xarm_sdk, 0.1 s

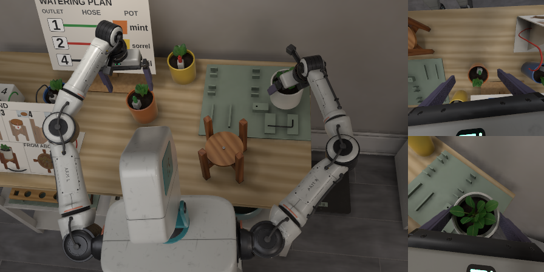R 666 -367 114, 40 18 -90, 40 -91 0, 121. L 584 176 252, 0 0 -100, 0 100 0, 128. Base. Camera -232 -167 1354, 49 7 -87, 1 -100 -8
right.set_servo_cartesian([666.0, -366.5, 114.4, -179.8, -25.7, 23.7])
right.set_gripper_position(805)
left.set_servo_cartesian([583.8, 175.9, 251.7, 180.0, 0.0, -179.9])
left.set_gripper_position(850)
base.move(0.0, 0.0, 0.0)

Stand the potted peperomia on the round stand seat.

right.set_servo_cartesian([665.2, -366.7, 142.9, -180.2, -25.2, 26.9])
right.set_gripper_position(738)
left.set_servo_cartesian([583.0, 176.1, 252.3, 180.0, 0.0, -179.9])
